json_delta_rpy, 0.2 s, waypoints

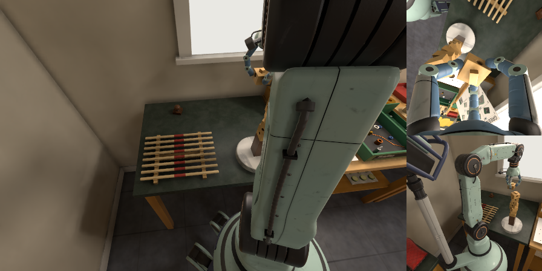R 180 -348 379, 1 -1 -100, 70 -72 1, 48, tips 0 -31 146, 29 15 146, -29 16 146. Base. Head -52 51. Camera 22 150 682, 39 -49 -78, -79 -62 0

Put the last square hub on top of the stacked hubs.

{"arm": {"position": {"x": -63.1, "y": 2.4, "z": 34.9}, "rotation": {"roll": 0.2, "pitch": 0.6, "yaw": -16.3}, "grip": 0.24, "thumb": {"thumb_x": 0.0, "thumb_y": 3.1, "thumb_z": -0.9}, "index": {"index_x": -8.8, "index_y": -2.3, "index_z": -2.7}, "middle": {"middle_x": 8.8, "middle_y": -3.6, "middle_z": -2.3}}, "base": {"forward": -0.5, "left": 0.0, "turn_left": 0.0}}
